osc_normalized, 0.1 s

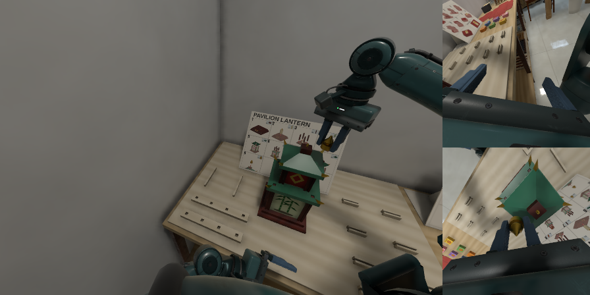R 378 -393 366, 0 1 -100, 95 31 0, 27. L 163 -195 96, -44 -81 -39, -60 58 -55, 110. Base. Camera 113 -22 627, 76 -20 -62, -26 -97 0

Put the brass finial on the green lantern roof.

[0.063, 0.024, -0.027, 0.002, -0.002, 0.026, 0.68, 0.000, 0.000, 0.000, 0.000, 0.000, 0.000, -1.00, 0.000, 0.000, 0.000]
